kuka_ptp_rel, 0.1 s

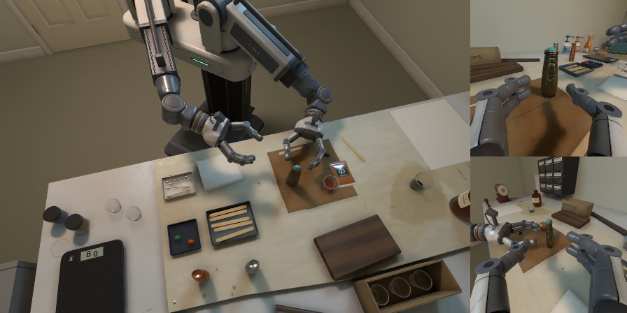R joints -47 83 163 76 -52 3, 404 488 136, -16 95 -27, 99 17 1, 56, tips 0 -37 146, 12 36 146, -12 36 147. L joints 85 65 24 91 -74 -25, 327 611 59, 98 16 -10, 17 -99 0, 55, tips 0 37 145, 12 -36 147, -12 -36 146. Torso joints 613. Camera 734 647 728, -41 -28 -87, -52 85 -3

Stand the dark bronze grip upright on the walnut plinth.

R: GRIP(55.6)
L: PTP_REL {A1 -0.94, A2 -0.03, A3 0.6, A4 0.41, A5 0.85, A6 -0.06}
L: GRIP(50.7)
L: SET_thumb({thumb_x 0.0, thumb_y -3.2, thumb_z 0.0})
L: SET_index({index_x 0.0, index_y 4.3, index_z 0.0})
L: SET_middle({middle_x 0.0, middle_y 4.3, middle_z 0.0})
